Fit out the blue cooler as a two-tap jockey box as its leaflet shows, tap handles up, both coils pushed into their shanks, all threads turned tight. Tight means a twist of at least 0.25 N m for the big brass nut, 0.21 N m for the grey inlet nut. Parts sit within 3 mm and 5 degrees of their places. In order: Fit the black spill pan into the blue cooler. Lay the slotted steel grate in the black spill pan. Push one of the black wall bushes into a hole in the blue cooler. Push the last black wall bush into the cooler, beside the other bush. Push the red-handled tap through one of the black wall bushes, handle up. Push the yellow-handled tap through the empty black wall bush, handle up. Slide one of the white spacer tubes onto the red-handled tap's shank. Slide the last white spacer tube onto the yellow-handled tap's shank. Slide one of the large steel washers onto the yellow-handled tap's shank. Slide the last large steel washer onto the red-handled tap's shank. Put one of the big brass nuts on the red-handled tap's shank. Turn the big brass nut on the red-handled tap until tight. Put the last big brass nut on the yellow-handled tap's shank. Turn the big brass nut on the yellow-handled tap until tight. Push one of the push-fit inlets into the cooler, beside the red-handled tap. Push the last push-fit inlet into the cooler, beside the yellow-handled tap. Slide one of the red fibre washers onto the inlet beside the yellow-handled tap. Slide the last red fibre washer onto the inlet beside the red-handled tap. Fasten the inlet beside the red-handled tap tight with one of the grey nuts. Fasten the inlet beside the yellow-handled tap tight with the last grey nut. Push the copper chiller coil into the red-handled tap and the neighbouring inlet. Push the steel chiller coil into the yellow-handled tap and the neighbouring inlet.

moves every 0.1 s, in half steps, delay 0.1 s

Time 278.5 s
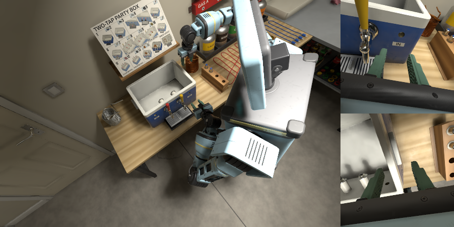C562 R504701450492600503588506547054e585645474 L511725389466535587593498537041e502734276

B482464463
B481463462
B480462461
B480461461
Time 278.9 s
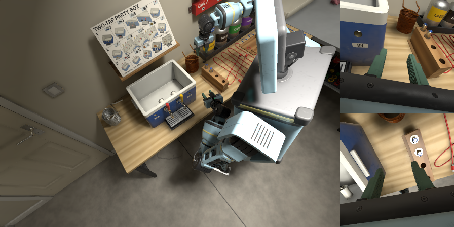C562 R532701467492600504593506537054e616645481 L533725405476535591597498526041e511734294

B481461461
B481462462
B481463462
B481464463
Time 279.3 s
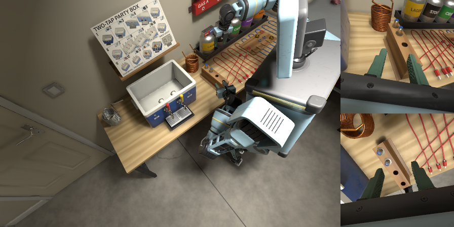C562 R564701482492600505596506526054e648645486 L557725420487535593599498515041e522734312

B482465465
B483466466
B485468468
B486471470
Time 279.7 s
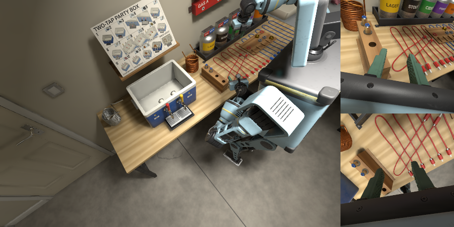C562 R597701492493600506599506514054e677645487 L583725432498535594600498503041e534734327

B487473473
B487475475
B489478478
B491481481
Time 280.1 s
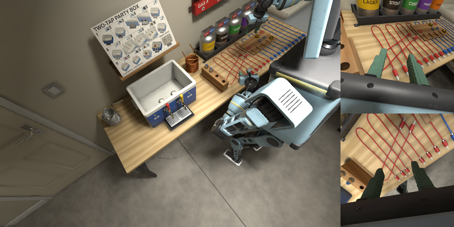C562 R619701497493600506600506507054e698645485 L600725437505535594600498495041e544734337

B493484484
B494487487
B496491491
B497495495
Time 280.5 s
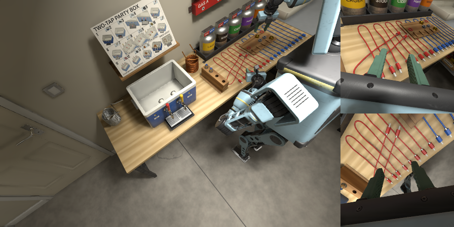C562 R630701498494600506600506503054e710645484 L609725440509535593600498492041e549734342

hold
hold
hold
R500500500
